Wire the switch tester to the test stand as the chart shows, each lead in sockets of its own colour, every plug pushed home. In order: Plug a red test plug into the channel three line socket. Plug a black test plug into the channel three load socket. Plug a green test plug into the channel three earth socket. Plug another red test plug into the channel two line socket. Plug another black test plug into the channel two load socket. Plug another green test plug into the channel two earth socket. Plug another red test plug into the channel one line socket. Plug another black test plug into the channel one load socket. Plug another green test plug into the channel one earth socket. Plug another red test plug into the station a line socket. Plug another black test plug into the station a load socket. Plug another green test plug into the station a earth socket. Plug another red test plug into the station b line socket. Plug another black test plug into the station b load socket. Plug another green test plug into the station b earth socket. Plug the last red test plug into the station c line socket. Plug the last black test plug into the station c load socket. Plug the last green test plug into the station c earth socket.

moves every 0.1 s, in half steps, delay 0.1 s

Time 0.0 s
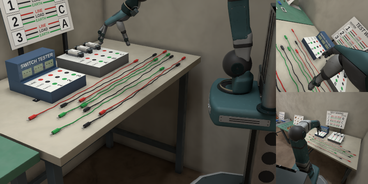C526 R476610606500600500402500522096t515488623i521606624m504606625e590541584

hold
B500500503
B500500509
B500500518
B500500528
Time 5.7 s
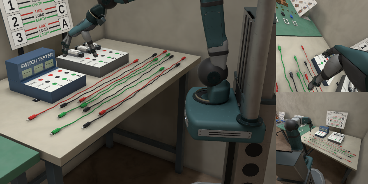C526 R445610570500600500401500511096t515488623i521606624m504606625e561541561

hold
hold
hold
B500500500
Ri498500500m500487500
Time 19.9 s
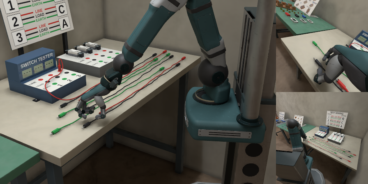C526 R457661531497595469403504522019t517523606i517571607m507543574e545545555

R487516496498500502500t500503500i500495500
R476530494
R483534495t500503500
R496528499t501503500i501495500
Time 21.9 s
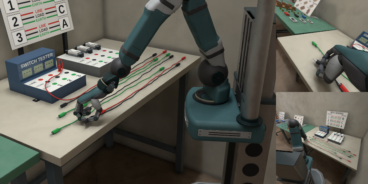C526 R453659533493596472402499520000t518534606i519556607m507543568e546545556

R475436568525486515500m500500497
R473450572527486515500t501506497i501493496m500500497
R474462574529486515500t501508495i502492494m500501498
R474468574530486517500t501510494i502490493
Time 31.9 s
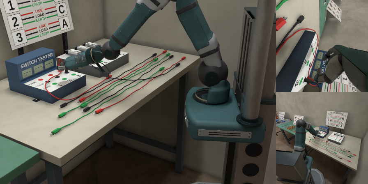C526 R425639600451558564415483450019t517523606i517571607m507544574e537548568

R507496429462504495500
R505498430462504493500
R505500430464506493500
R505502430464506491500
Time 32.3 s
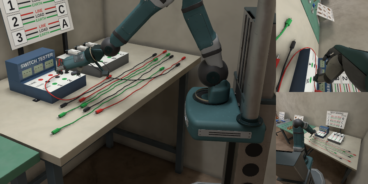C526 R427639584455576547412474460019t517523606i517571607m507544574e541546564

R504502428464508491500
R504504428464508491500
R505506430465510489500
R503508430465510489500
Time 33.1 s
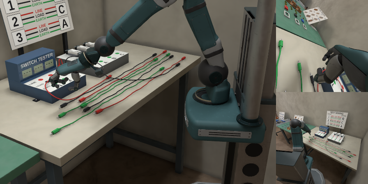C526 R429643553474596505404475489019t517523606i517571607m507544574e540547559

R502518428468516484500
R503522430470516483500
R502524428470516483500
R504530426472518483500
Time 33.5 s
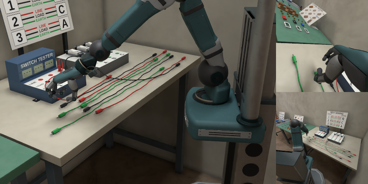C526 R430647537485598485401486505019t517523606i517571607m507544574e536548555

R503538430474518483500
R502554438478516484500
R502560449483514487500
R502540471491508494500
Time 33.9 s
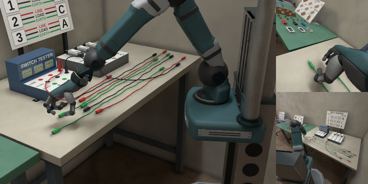C526 R431657523495595468402501519019t517523606i517571607m507544574e528553551

hold
R502500498
R500500498500500500500
R498502498t501505500i501495500
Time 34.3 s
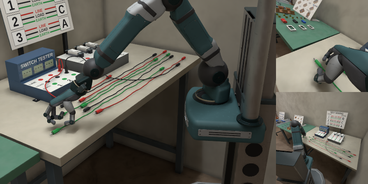C526 R431660520496594466402503522019t517523606i517571607m507544574e527554550

R489516496
R480532492
R482536493t500502500i500495500
R494528499t500501500
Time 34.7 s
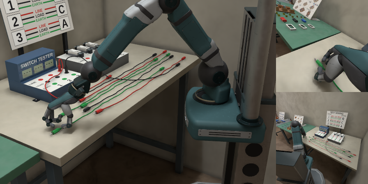C526 R428665519496594466402504521012t518528607i518566607m507544574e522557549

R500514502498502500500t500502500i500495500
Rt500503500i500496501
Rt500504500
Ri501496501
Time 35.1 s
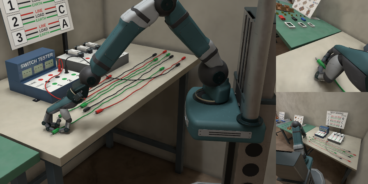C526 R427667519495594465403503522007t518530606i518560607m507544574e521558549

Ri501496501
Rt500503498i500497499
Rt500507496i501494496m500500497
Rt501512494i502490494
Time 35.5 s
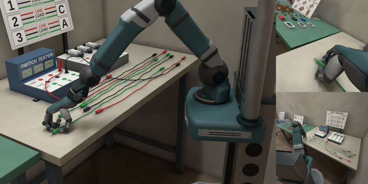C526 R427667519495594465403503522004t518532606i519558607m507544574e521558549

Ri502491495m500500497
Rt501511495i501489495m500500497
Rm500500497
R502500500502498500500t502513494i502487494m500500497
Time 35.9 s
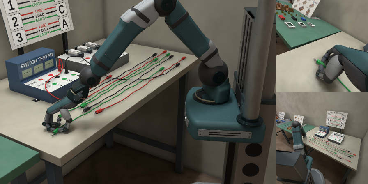C526 R428667519495594465403503522001t518534605i519557606m507544569e521558549

R502472508504496501500t502512495i503488495m500500497
R500438522507494505500t501510495i502489495m500500497
R501422545513490512500t501511494m500500497
R500426563519486515500t502509495i495493495
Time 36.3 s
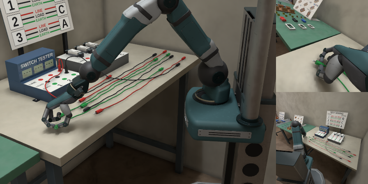C526 R428658523494595469402499519000t517534606i523556607m507544566e528553552

R500440571525484515500t502506497i499494496m500501498
R501452575528484517500t502506497i501494496m500501498
R501464575528484517500t502507497
R501470575530484517500t501506497
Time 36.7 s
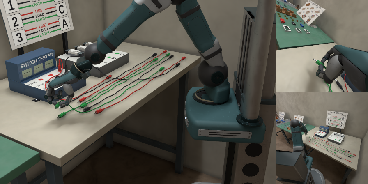C526 R427646539484598486401485505001t518535606i519557607m507545563e536548557

R501474575532486516500t501507497
R499478576531488514500t501506497
R501482575531488512500
R500484573533488512500
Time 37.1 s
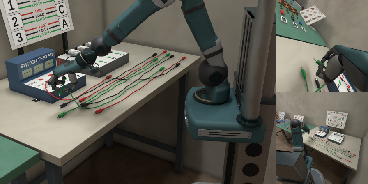C526 R427641555473596506404474490001t518535606i519557607m507545563e541546560

R500486573533490512500
R500490573533490512500
R500492573535492511500
R500494573534492510500
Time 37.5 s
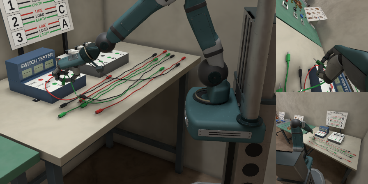C526 R427638572463589527408470475001t518535606i519557607m507545563e543546563

R500496571536492507500
R500498571536494507500
R500500571536494507500
R502500571536496505500
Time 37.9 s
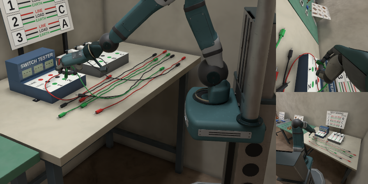C526 R426636587456576548412473462001t518535606i519557607m507545563e541546565

R502502571536496505500
R499504569536496505500
R499506569537498503500
R499508569537498503500
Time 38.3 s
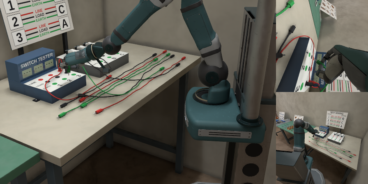C526 R426636603452559565414482453001t518535606i519557607m507545563e538548569

R499512569537498503500
R499514567537500501500i501493495
R501522559533500500500t501505498i501494496
R501528549527500501500
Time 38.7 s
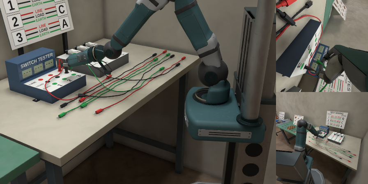C526 R426638618451539578414495449001t518535606i519557607m507545563e532552574

R501520528515500501500
hold
R502498502500500500500
hold
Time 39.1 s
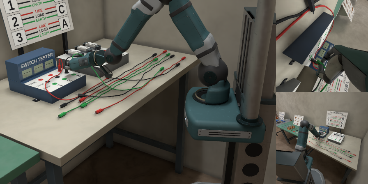C526 R426641623451531582414500449001t518534606i519557607m507545563e529554576

hold
R498504502
R499510504
R499512504500500500500
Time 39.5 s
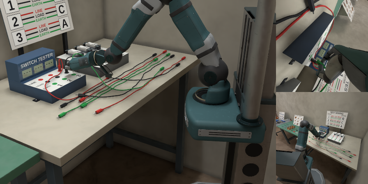C526 R426642623451531582414500449001t518534606i519557607m507545563e528554576

R500512500
R500510498
R500508498
R501508496t501506497i501493495
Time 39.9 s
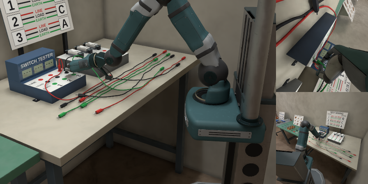C526 R426644623451531582414500449001t518534606i519557607m507545563e527555577

R501510494t502508496i502491494
R501512494t502510495i502490493
R501512494t503512494i503488492
R501512496500500498500t503513493i503487491
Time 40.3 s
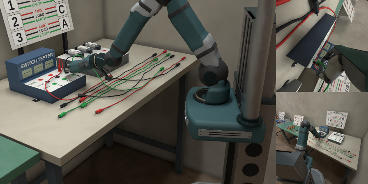C526 R426644622451531581414499448001t517535606i519557607m507545563e526555577

Rt504515492i504485490
hold
hold
R500508502
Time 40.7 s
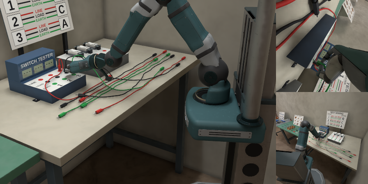C526 R426645622451531581414499448001t517535606i519557607m507545563e526555577

R501508504
R499506506
R499502506
R501492504
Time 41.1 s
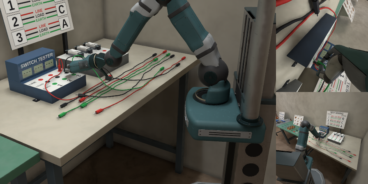C526 R426644623451531581414500449001t518535606i519557607m507545563e527555577

R500482502500500500500
R500484502t503513493i503487491
Rt502509496i502490494m500500499
Rt502505498i501494496
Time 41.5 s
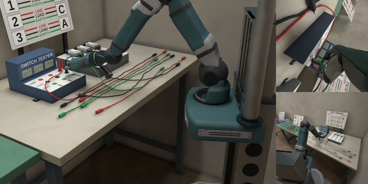C526 R426642623451531582414500449001t518534606i519556607m507545563e528554576

hold
hold
Rm500500501
hold
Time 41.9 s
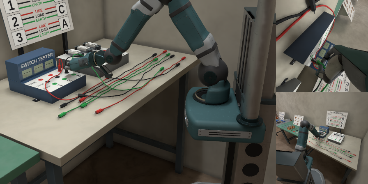C526 R426642623451531582414500449002t519534606i519556607m507545562e528554576

R502502498
R502504498
R502508498
R500510498
R500510498
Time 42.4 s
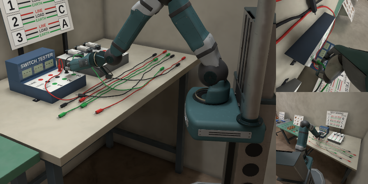C526 R426643623451531581414500449002t519534606i519556607m507545563e527555577

R500508500
R500506498
R499506496t501507497i501493495
R499508494500498500500t501509496i502492494
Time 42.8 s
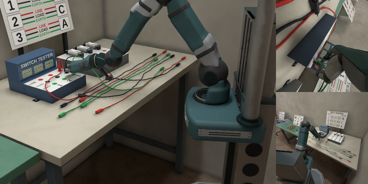C526 R426645622451531581414500448002t518534606i519556607m507545563e527555577

R499508494t502511495i502490494
Rt502513494i502489493
Rt503514492i503487491
R500506500t503516491i502486490
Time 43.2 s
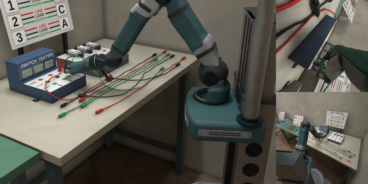C526 R426645622450531581415500448002t518534607i522557607m507545563e526555577

Ri500485489
Ri502486490
Ri503486491
Rt505517489i503486490
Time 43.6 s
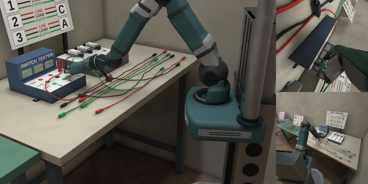C526 R426646622450531581415500448002t516534607i519556606m507545563e526556577

R500508500t505518489i503485490
R500516498498500498500
R500520500
R500522500496500499500
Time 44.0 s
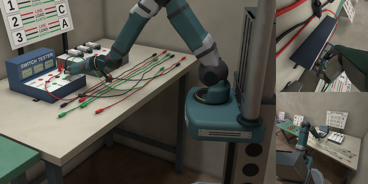C526 R426647621451532581415500448002t517534607i519556607m507545563e525556577

R500526500
R500526500
R500520502500500498500t505518488
hold
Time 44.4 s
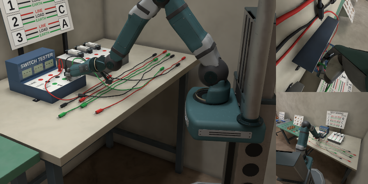C526 R426649621451532581414499448002t515534607i519556607m507545563e524557577

hold
hold
R500508500t503510494i501491495
R500500500t500501500i500499500
R500498500t500498500i500502500
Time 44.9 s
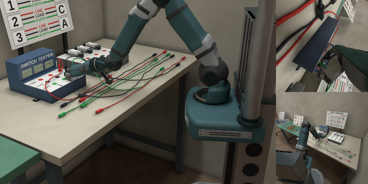C526 R426649621451533581414500448001t514534607i519556607m507545563e525557577

R500496500t500495500i500504500
R502496498t500490500i499511500m500499502
R505496493t501490499i498512500m500499506
R513490481500498500500t502493500
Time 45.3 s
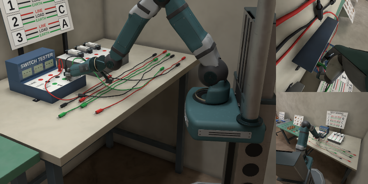C526 R426648621451533581415500448012t514527607i518564607m507544564e526556577

R520482469498496500500i499505500m500500506
R528468456488498500500t502500501m499500506
R534460444475500499500
R534468446469502498500m500500503
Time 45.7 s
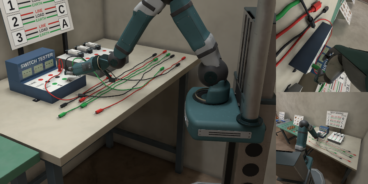C526 R431643613449538577416496446019t516523607i517571607m506544572e535550571

R530480453465504499500
R526488458465506497500m500500501
R524490459465508497500
R522492459465508497500
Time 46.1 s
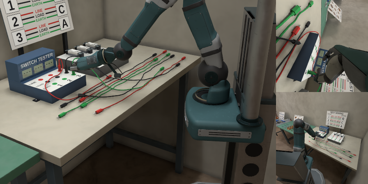C526 R438639602453557567414484452019t517523607i517571607m506544574e546545567

R523496461465510497500
R523498463467510496500
R523500463466510494500
R523502463466512494500
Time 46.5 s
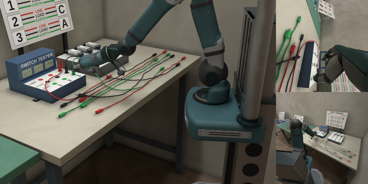C526 R444639593459574553410475464019t517523607i517571607m506544574e553543564

R522502465466512494500
R520502466468512494500
R520504466468514494500
R522506465468514494500
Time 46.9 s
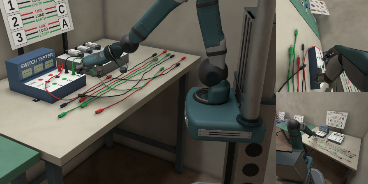C526 R449640585466587536406472480019t517523607i517571607m506544574e558542563

R522508465468516492500
R522508465468516492500
R522510465470516492500
R520512466470516492500
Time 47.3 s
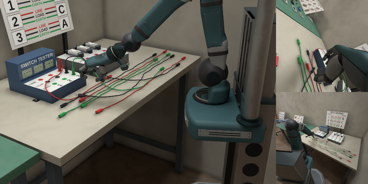C526 R454642577474595517403474498019t517523607i517571607m506544574e562541562

R520514466470518492500
R522516465470518492500
R522518467472518491500
R520520468471518489500
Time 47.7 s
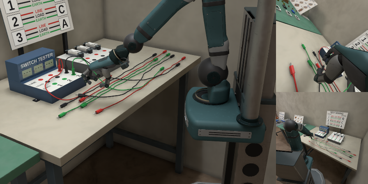C526 R459646569481598498403482517019t517523607i517571607m506544574e563541561

R520524466471520489500
R522530465473520489500
R522536465473520489500
R519548470478518490500
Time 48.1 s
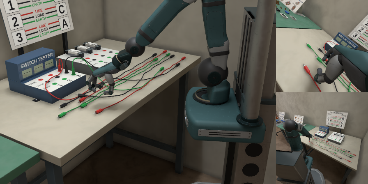C526 R464652561487597480406495534019t517523607i517571607m506544574e561541561

R516556477482514491500
R507538486491508496500
hold
hold
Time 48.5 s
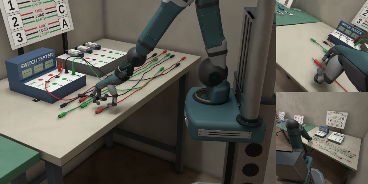C526 R466661556490595471409503542019t517523607i517571607m506544574e555542561

R500500500500500500500
R498502498t500505500i500496501
R485516497
R473530497498500498500i500495500
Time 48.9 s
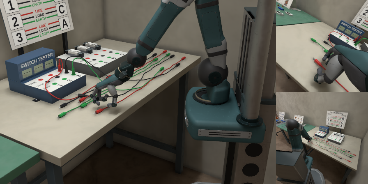C526 R466661556489595471409503542016t517525607i517569608m506544574e552543561

R477534498i501495500
R494528499i501495500
R500516500t501502499i501495500
R502508502500500500500t500503499i500496500
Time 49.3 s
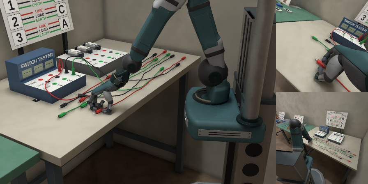C526 R462667556490595470410504543010t517528607i518563607m506544574e545545561

Rt500503500i500496501
Rt500503500i500496501
Rt500503500i500496501
Rt500502500i500501501
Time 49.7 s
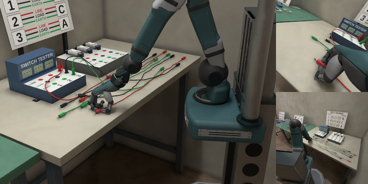C526 R462667556489595470410503543005t518532606i519559607m506544574e545545561

Rt500503499i500497499m500500499
Rt501507496i501493496m500500497
Rt501511494i502489494
Rt501510495i502490495m500500497
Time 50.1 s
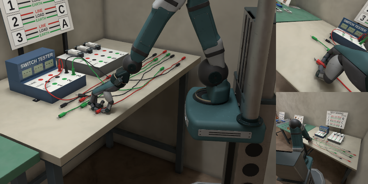C526 R462667556490595470410503543002t518534605i519558606m506544572e545545561

R502498500t501513494i502488494m500500497
R495468505502498502500t501515493i502486493m500500497
R486436513507494505500t501513494i501487494m500500497
R473422528516486507500t502510496i498491496m500500497
